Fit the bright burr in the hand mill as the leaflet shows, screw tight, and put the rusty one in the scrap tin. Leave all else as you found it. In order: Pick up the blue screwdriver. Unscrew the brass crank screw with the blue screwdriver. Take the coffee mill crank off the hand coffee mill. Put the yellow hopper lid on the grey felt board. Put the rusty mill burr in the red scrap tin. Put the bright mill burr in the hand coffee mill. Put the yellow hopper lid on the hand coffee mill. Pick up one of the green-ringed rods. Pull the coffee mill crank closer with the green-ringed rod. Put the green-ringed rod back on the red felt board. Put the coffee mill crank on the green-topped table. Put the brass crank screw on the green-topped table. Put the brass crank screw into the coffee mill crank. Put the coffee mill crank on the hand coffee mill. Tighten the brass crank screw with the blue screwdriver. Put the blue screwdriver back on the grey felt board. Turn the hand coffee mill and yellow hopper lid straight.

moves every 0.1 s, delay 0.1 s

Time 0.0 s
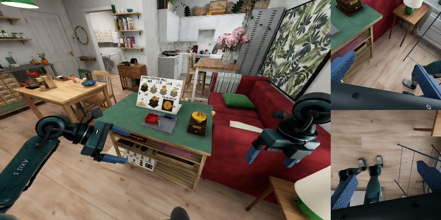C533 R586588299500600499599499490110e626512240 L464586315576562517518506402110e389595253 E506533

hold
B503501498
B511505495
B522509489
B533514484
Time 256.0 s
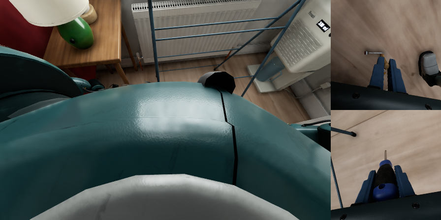C569 R598677284543588517507516402032e614569254 L424661306508598481576481437008e380549289 E518569

hold
L500500500500500500500
L504500501
L507500501
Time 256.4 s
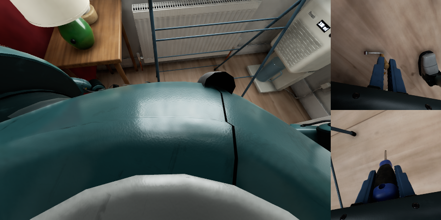C569 R597678285543588517507516402032e613569254 L424661307508598481576482437008e381549290 E518569

L509501501
L506500501
hold
hold
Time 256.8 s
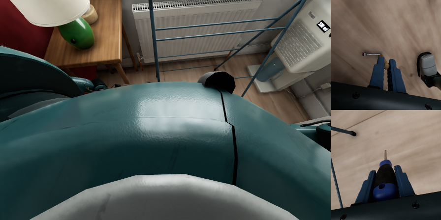C569 R598678284544588517507516402032e614569254 L427661307508598481575481437008e382550290 E518569

hold
L500500500
hold
Le502496506
Le503492510
Le504494510
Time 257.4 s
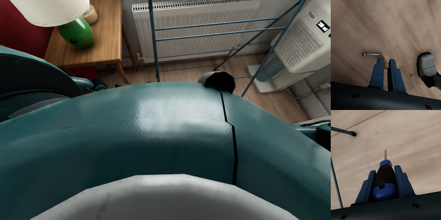C569 R598678284544588517507516402032e614569254 L427661307508598481576481437008e382549293 E518569

Le504495509
Le505495510
Le505494510
Le505492511
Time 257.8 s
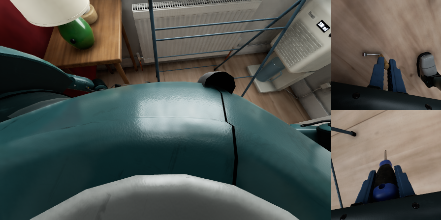C569 R598678284544588517507516402032e614569254 L427661307508598481575481437008e384546296 E518569

Le506494511
Le506493511
Le507492512
L500500500e509492514
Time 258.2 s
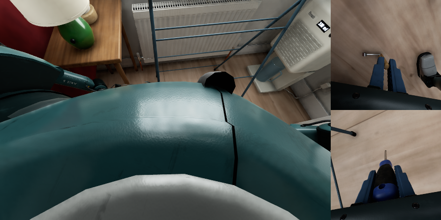C569 R598678284544588517507516402032e614569254 L427661307509598481576481437008e387543301 E518569

Le507495510
hold
hold
hold
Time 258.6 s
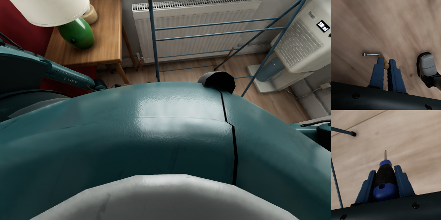C569 R598678284544588517507516402032e614569254 L427661307509598481576481437008e388542304 E518569

R500497500 L500497500e501497501
R500490500e500490500 L500490500e501489501
R500481500e500482500 L500482500e500482500
R500476500e501477500 L500476500e499477499
R500475500e502476500 L500475500e498476499
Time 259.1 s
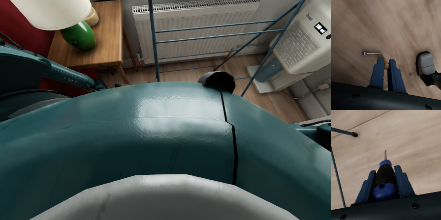C569 R598677284544588517507516402032e614567254 L427661307509598481575481437008e388540304 E518569

R500478500e501479500 L500478500e499479499
R500483500e498482500 L500484500e502482502
L500492500
L500498500
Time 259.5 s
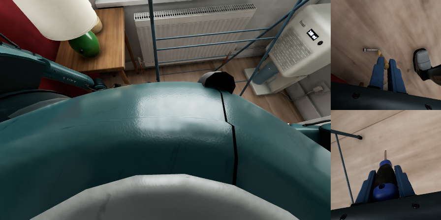C569 R598677285544588517507516402032e614569254 L427661307509598481576481437008e389541304 E518569

hold
hold
hold
L500500500
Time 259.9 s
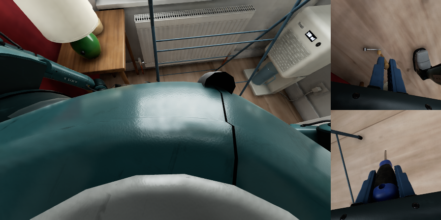C569 R598678284544588517507516402032e614569254 L427661307509598481575481437008e388541304 E518569

B500497501
B499492503
B498486505
B497481506
B496476508
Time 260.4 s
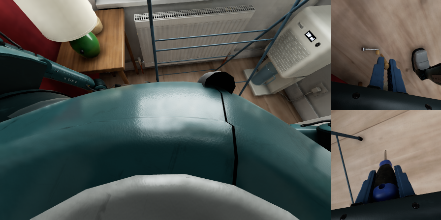C569 R598678284544588517507516402032e615569254 L427661307509598481575481437008e389541303 E518569

B496472509
B496468511
B496465511
B495463512
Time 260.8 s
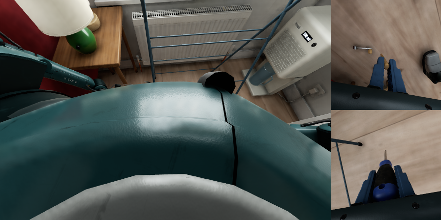C569 R598678284544588517507516402032e615569253 L427661307509598481575481437008e390541303 E518569

B495463512
B495463513
B495464512
B495466511
